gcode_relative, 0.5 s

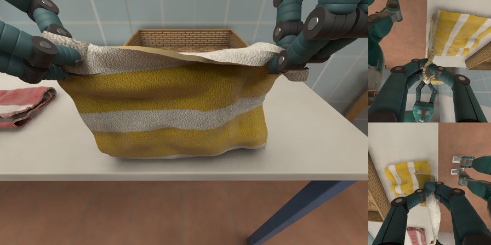R 349 -100 194, 13 0 -99, -99 0 -13, 0, tips 0 -4 142, 12 -2 141, -12 9 146. L 343 114 194, 5 -65 -76, 100 4 3, 0, tips 0 6 142, 12 -6 145, -12 -8 145. Base. Head 0 42. Camera 192 0 247, 74 0 -67, 0 -100 0

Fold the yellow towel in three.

T1 G91 G1 X-35.1 Y-0.2 Z-33.3 A-0.1 B4.6 C0.0 S0.0
T2 G91 G1 X-35.6 Y0.9 Z-32.4 A0.6 B2.1 C-1.8 S0.0
